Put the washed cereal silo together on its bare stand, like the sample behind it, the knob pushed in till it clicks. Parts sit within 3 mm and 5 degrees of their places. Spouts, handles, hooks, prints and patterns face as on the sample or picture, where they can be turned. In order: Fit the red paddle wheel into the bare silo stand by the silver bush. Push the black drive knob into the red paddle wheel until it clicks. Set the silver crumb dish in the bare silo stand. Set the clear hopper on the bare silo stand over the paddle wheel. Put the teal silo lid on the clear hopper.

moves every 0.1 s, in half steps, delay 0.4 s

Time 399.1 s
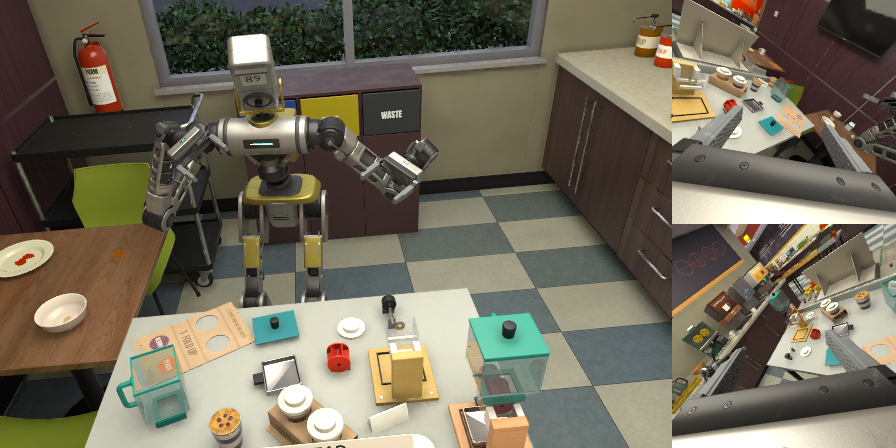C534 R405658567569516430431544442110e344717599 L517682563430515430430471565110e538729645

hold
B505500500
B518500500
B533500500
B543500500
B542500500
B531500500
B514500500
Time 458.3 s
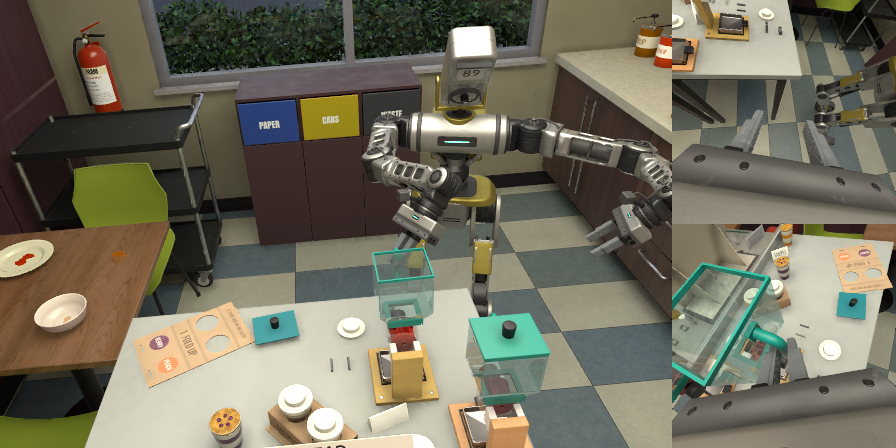C534 R522689487443570457440500580011e519668572 L648704514430570515521500598056e699677576

R500506500e500492500
R502512500e498498498
R502518500498500502500e498504498
R500520498
R500522498
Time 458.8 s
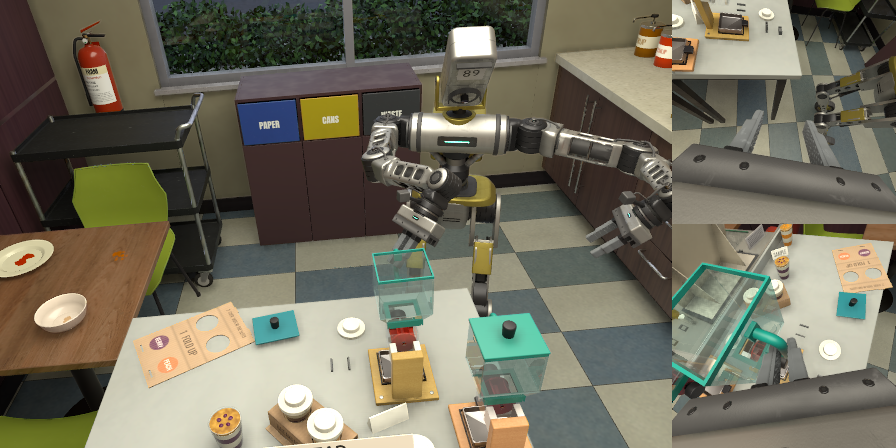C534 R522690487442570457440500580011e519668572 L648704514430570515521500598056e699677576

R500520500
R500518502
R500514500
R500510500
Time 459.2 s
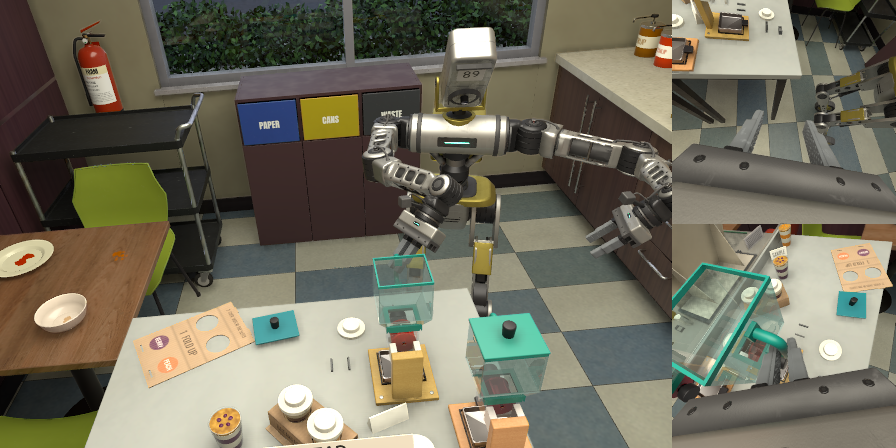C534 R522693486441569457440499580011e519668572 L648704514431570515520500598056e699678576

R500506500
R500504500
hold
hold
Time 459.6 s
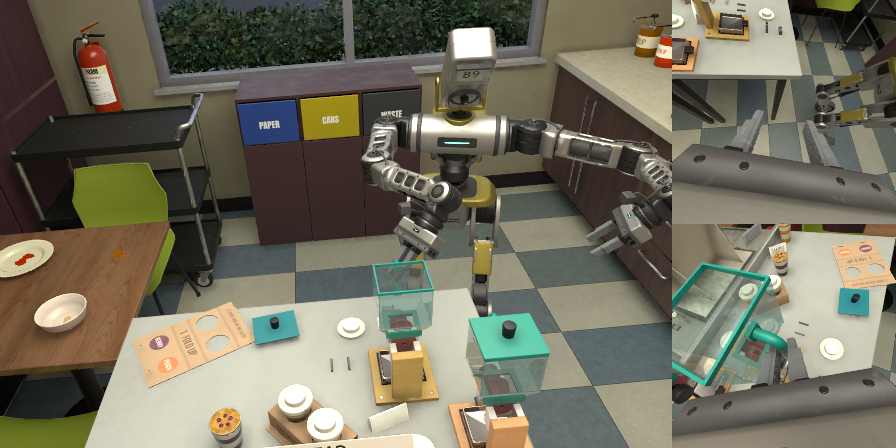C534 R522698486441569457440499580011e518671572 L648704514430570514520500598056e699678576

hold
R500498500500500500518
hold
hold
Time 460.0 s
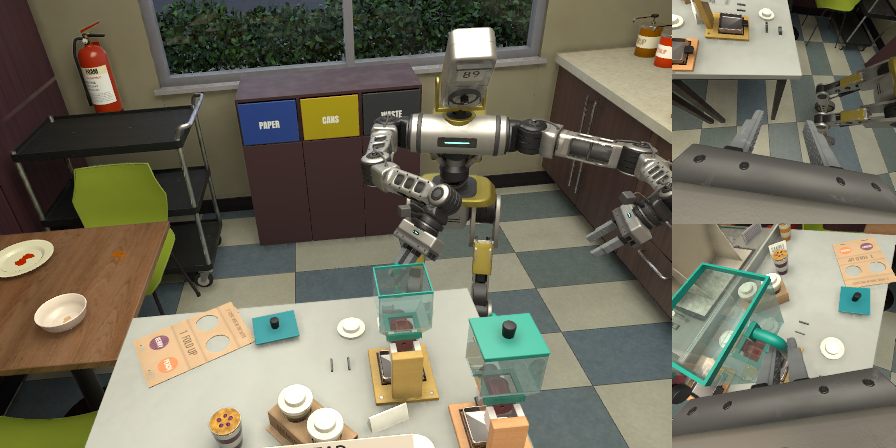C534 R522699486441569457440499580011e518671572 L648704514430570515521500598056e699678576

hold
hold
R500502500
hold
hold
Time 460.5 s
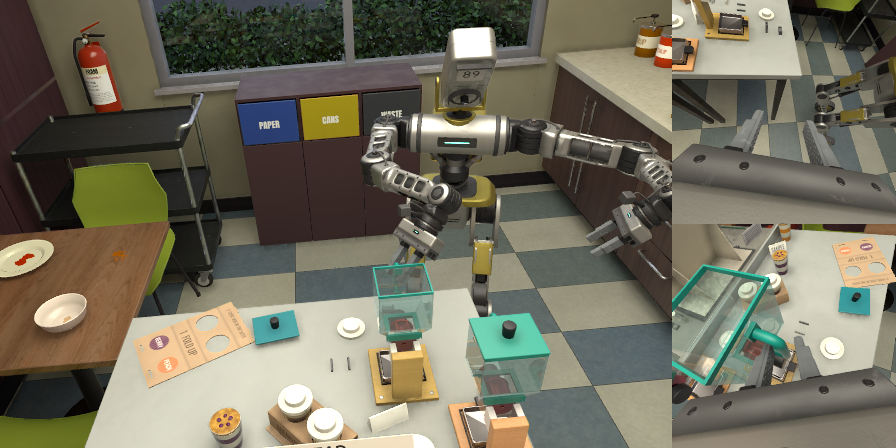C534 R522699486442569457440499580029e518671572 L648704514430570515521500598056e699678576

hold
R504494502
R510488508
R521476517
R525468525500500500517
R519468537500496502500e476476505
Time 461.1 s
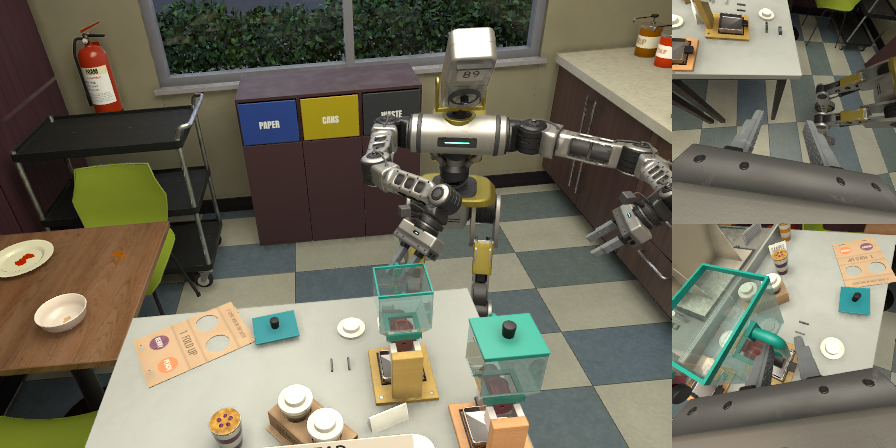C534 R522699486441569457440499580029e518671572 L648704514430570515521500598056e699678576

R510478552500494502500e448470516
R488496564498490500500e419488525
R468514571498484500500e403518531
R450530572498482500500
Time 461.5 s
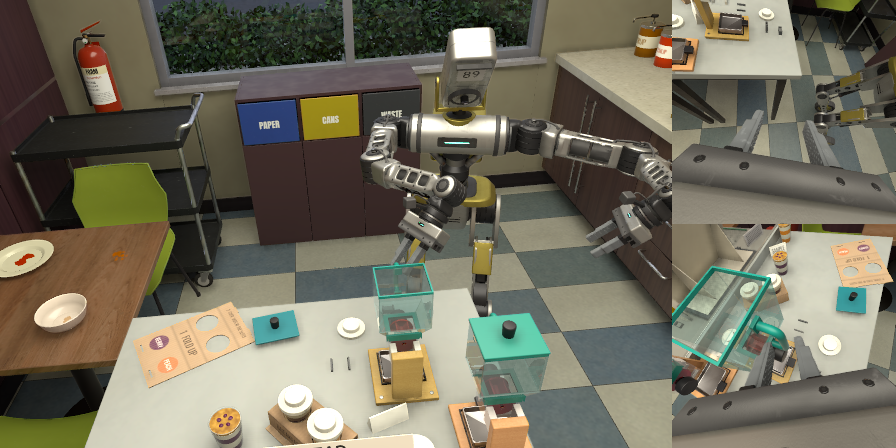C534 R526694490442569457440499580032e518669572 L648704514430570515521500598056e699678576

R440538570498482502500
R432544566498480502500
R428546560498480502500
R426546554498480502500
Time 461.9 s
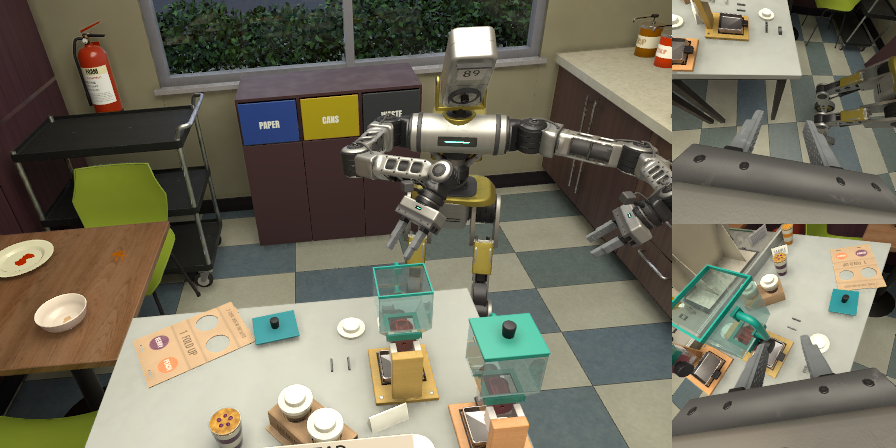C534 R524693503445567451434500575046e501667577 L648704514430570515521500598056e699677576

R423546548498478502500
R419546541498478502500
R417546537496478502500
R417544529496478502500
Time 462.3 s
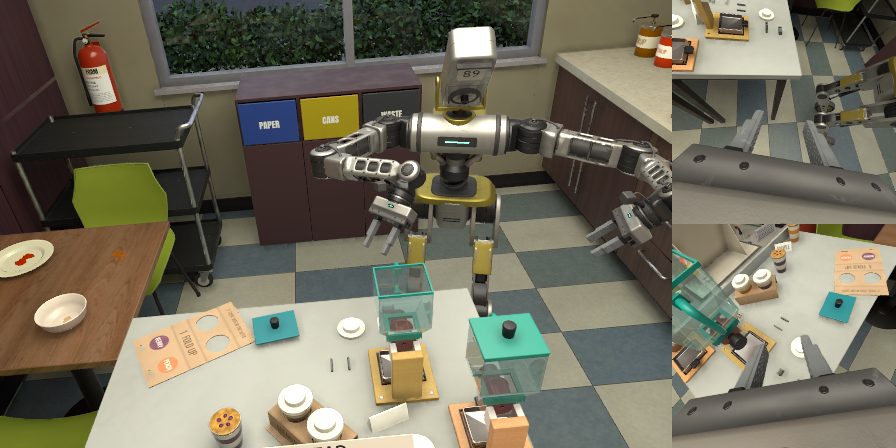C534 R510701517452565441423501564046e479674592 L648704514430570515521500598056e699677576

R415544523496478502500
R410546517496478500500e477500597
R410544509496478500500e485494585
R412542501496478502500
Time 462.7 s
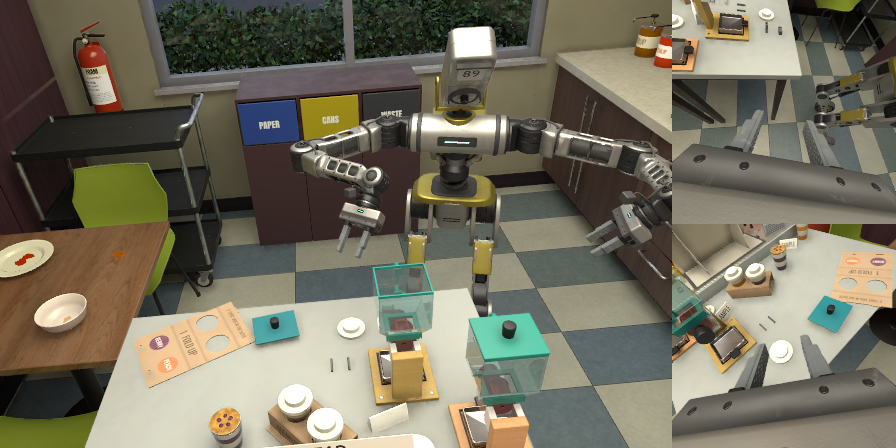C534 R493711527461563432413501550046e463679615 L648704514430570515521500598056e699677576

R412544493496480502500
R411544485496480502500
R417542479496480502500
R427546474498484500500
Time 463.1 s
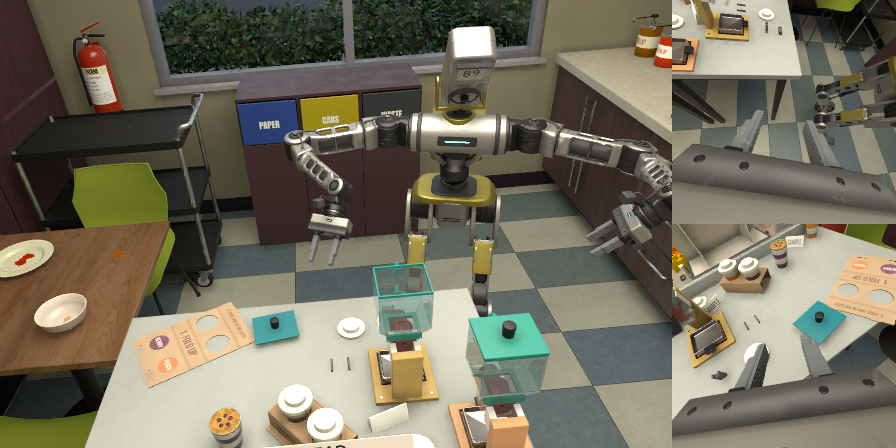C534 R471722531474560424406501533046e457680639 L648704514430570514521500598056e699677576

R441548468498486500500
R457548467498490502500
R471542469498494502500
R483532479e507504468
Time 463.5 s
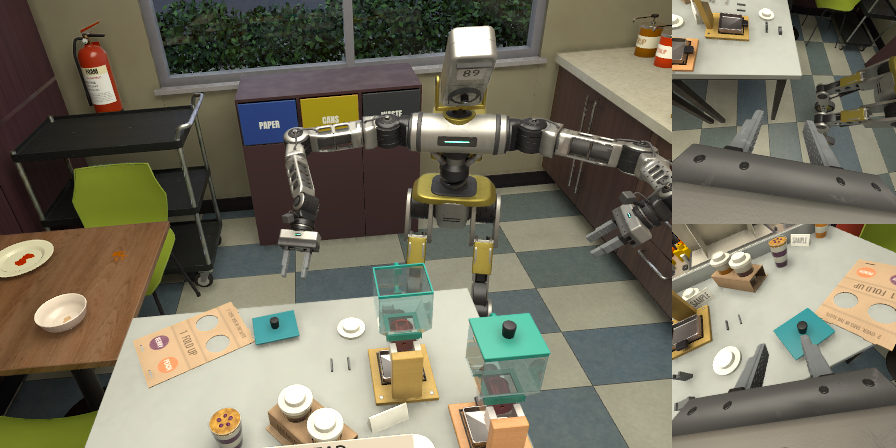C534 R454731528484558420402500520046e457681641 L648704514430570514521500598056e699677576

R492520488e503502476
R498508492e502502486
R500504496
hold
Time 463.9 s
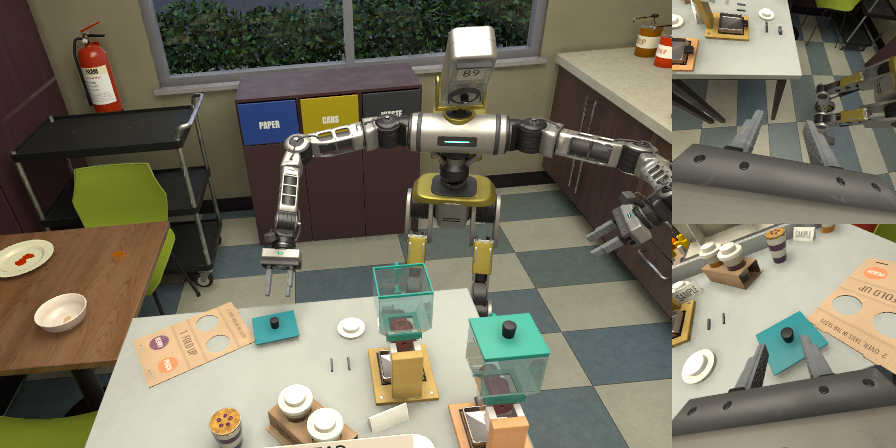C534 R444741521490557419401500512046e458684633 L648704514431570514520500598056e699677576

R500502500
hold
hold
hold
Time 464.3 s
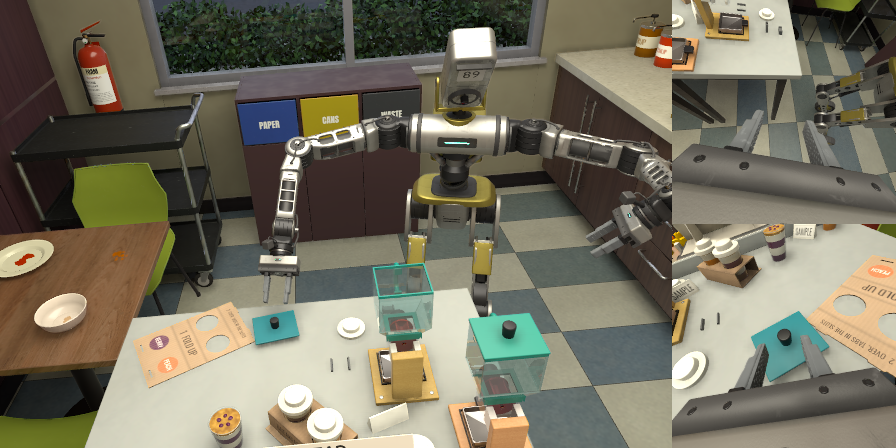C534 R443744519490557419401500512046e459684629 L648704514430570514520500598056e699678576

R500506496
R500512490
R499520482
R497526474
R497530468
R497530468500498500500
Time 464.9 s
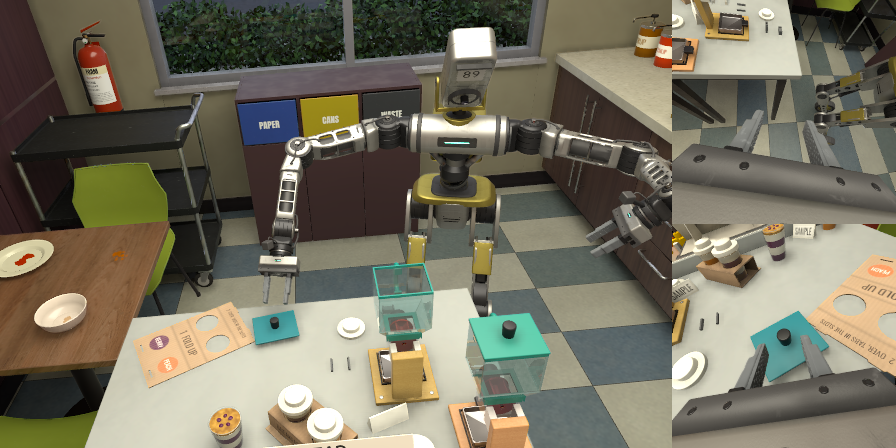C534 R443745519490557419401500512046e459685628 L648704514430570514521500598056e699678576

R497526474
R497520480
R498512486
R498506492
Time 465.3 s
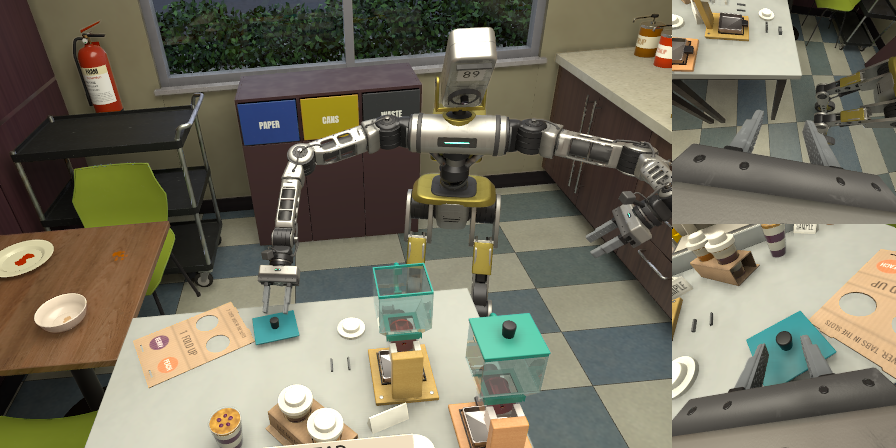C534 R442750513490557419401500512046e461688622 L648704514430570514521500598056e699678576

hold
hold
R500500500500500500468
hold
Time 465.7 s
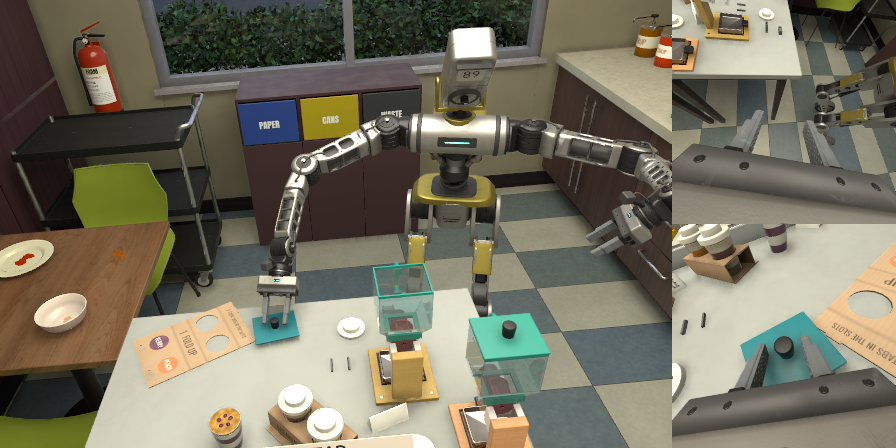C534 R442755509491557419401500511046e464694617 L648704514430570515521500598056e699678576

hold
hold
hold
hold
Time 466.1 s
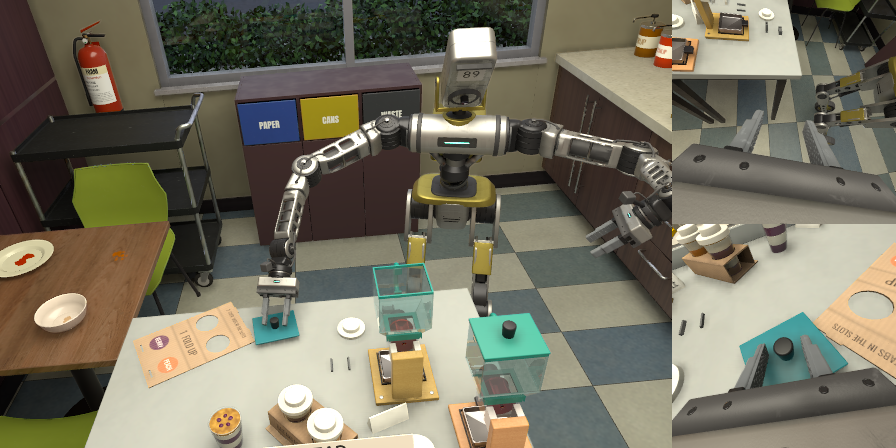C534 R442755508491557419401500511040e464694617 L648704514430570514520500598056e699678576

R500494500
R500482500
R500462500
R502446502
R508430502
